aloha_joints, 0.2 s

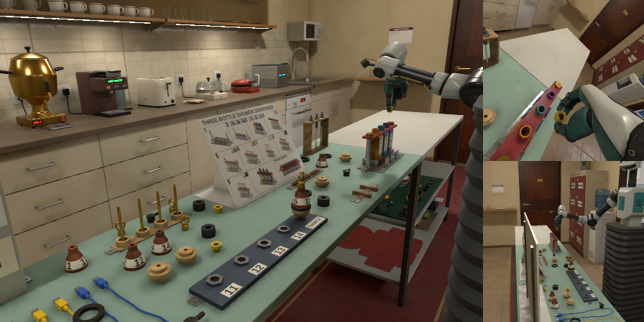R joints 26 34 78 -5 -96 72, 458 -574 235, 0 0 -100, 7 -100 0, 19, tips 15 28 124, 24 62 125, 6 62 125, -10 42 56, -22 42 51. Torso joints 459. Base. Camera 102 893 459, 57 -77 -29, -81 -59 -3
[0.451, 0.594, 1.368, -0.091, -1.681, 1.255, 0.20, 0.015, 0.028, 0.124, 0.024, 0.062, 0.125, 0.006, 0.062, 0.125, -0.010, 0.042, 0.056, -0.022, 0.042, 0.051, 0.459, 0.000, 0.000, 0.000]

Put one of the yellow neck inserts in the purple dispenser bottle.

[0.452, 0.593, 1.367, -0.094, -1.681, 1.255, 0.05, 0.016, 0.041, 0.120, 0.023, 0.055, 0.123, 0.006, 0.056, 0.123, -0.011, 0.042, 0.057, -0.021, 0.041, 0.051, 0.459, -0.001, -0.002, -0.036]
